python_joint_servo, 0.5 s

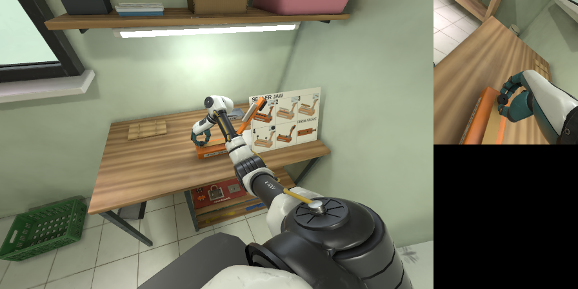R joints 41 22 74 53 -99 -62, 561 -298 885, 0 0 -100, 41 91 0, 20, tips 14 29 124, 24 65 125, 6 63 125, -9 40 63, -21 40 57. Torso joints 348. Base. Head -34 45. Camera 78 -50 1449, 56 -39 -73, -56 -83 2
arm.servo_j([0.713, 0.376, 1.296, 0.931, -1.728, -1.075])
arm.gripper.move(0.020)
arm.move_thumb(0.014, 0.029, 0.124)
arm.move_index(0.024, 0.065, 0.125)
arm.move_middle(0.006, 0.063, 0.125)
arm.move_ring(-0.009, 0.040, 0.063)
arm.move_little(-0.021, 0.040, 0.057)
torso.move(0.348)
base.move(0.000, 0.000, 0.000)
head.move(-0.595, 0.787)

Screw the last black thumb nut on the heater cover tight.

arm.servo_j([0.450, 0.210, 1.685, 0.224, -1.452, -0.007])
arm.gripper.move(0.004)
arm.move_thumb(0.017, 0.047, 0.118)
arm.move_index(0.022, 0.057, 0.123)
arm.move_middle(0.006, 0.053, 0.121)
arm.move_ring(-0.010, 0.041, 0.057)
arm.move_little(-0.021, 0.040, 0.053)
head.move(-0.592, 0.788)
